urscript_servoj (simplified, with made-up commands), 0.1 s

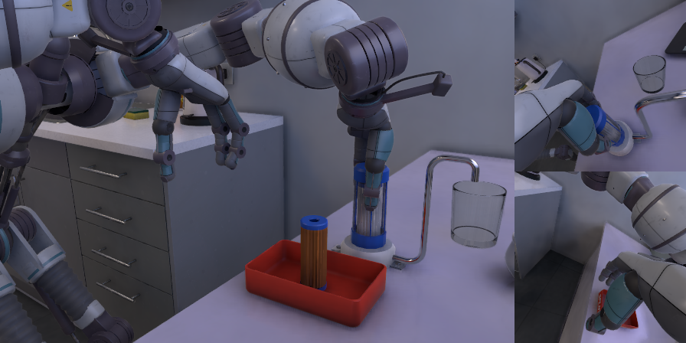R joints -19 113 60 121 118 -55 -16, 594 -214 192, -1 0 -100, 45 89 0, 85, tips 21 5 154, 30 111 155, 6 111 155. L joints 134 -5 -111 51 97 -115 148, 838 -75 122, 0 -1 -100, 16 -99 1, 49, tips 22 -21 153, 30 -92 155, 6 -90 154. Torso joints 412. Camera 907 -807 367, -33 90 -28, 94 34 -2
right: servoj([-0.3358, 1.9681, 1.0543, 2.1090, 2.0543, -0.9576, -0.2879])
right: rq_move(72)
right: set_thumb([0.021, 0.005, 0.154])
right: set_index([0.030, 0.111, 0.155])
right: set_middle([0.006, 0.111, 0.155])
left: servoj([2.3431, -0.0892, -1.9308, 0.8953, 1.6905, -2.0056, 2.5835])
left: rq_move(150)
left: set_thumb([0.022, -0.021, 0.153])
left: set_index([0.030, -0.092, 0.155])
left: set_middle([0.006, -0.090, 0.154])
set_torso([0.412])

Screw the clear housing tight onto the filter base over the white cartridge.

right: servoj([-0.3311, 1.9689, 1.0575, 2.1080, 2.0569, -0.9614, -0.2864])
left: servoj([2.3543, -0.0495, -1.9018, 0.9928, 1.6102, -1.9658, 2.4857])
left: rq_move(151)
left: set_middle([0.006, -0.088, 0.154])
set_torso([0.409])
